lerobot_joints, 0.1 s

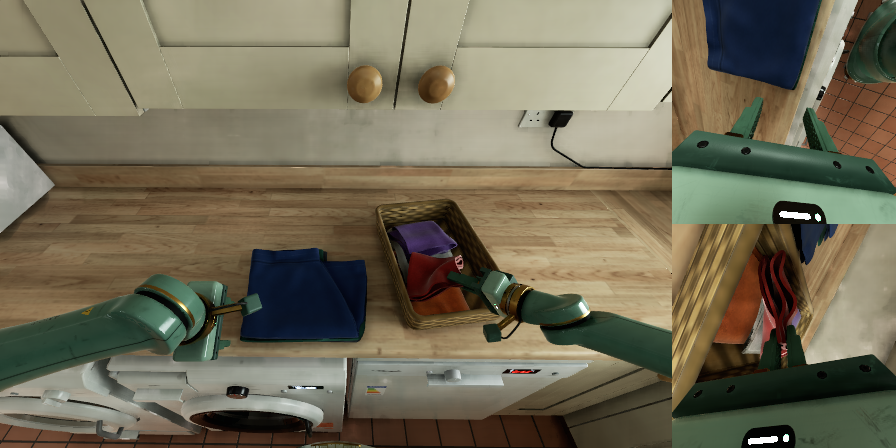R joints 30 66 -70 101 -20 -4 -34, 457 -275 1034, 70 50 -51, 12 62 77, 9. L joints 36 54 -66 138 67 -111 20, 327 205 1085, 37 0 -93, -93 0 -37, 57. Torso joints 544. Base. Head 0 46. Camera 99 0 1583, 70 0 -72, 0 -100 0
{"right_j1.pos": 30.3, "right_j2.pos": 65.9, "right_j3.pos": -70.0, "right_j4.pos": 101.3, "right_j5.pos": -20.2, "right_j6.pos": -4.1, "right_j7.pos": -33.9, "right_grip.pos": 9, "left_j1.pos": 35.9, "left_j2.pos": 53.7, "left_j3.pos": -66.0, "left_j4.pos": 138.2, "left_j5.pos": 67.5, "left_j6.pos": -110.6, "left_j7.pos": 20.0, "left_grip.pos": 52, "t1.pos": 543.7, "forward.pos": 0.0, "left.pos": 0.0, "turn_left.pos": 0.0, "pan.pos": 0.1, "tilt.pos": 45.8}

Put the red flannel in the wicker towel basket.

{"right_j1.pos": 26.5, "right_j2.pos": 65.5, "right_j3.pos": -66.6, "right_j4.pos": 101.4, "right_j5.pos": -22.0, "right_j6.pos": -5.5, "right_j7.pos": -34.4, "right_grip.pos": 5, "left_j1.pos": 35.9, "left_j2.pos": 53.7, "left_j3.pos": -66.0, "left_j4.pos": 138.2, "left_j5.pos": 67.5, "left_j6.pos": -110.6, "left_j7.pos": 20.0, "left_grip.pos": 52, "t1.pos": 543.7, "forward.pos": 0.0, "left.pos": 0.0, "turn_left.pos": 0.0, "pan.pos": 0.1, "tilt.pos": 45.8}
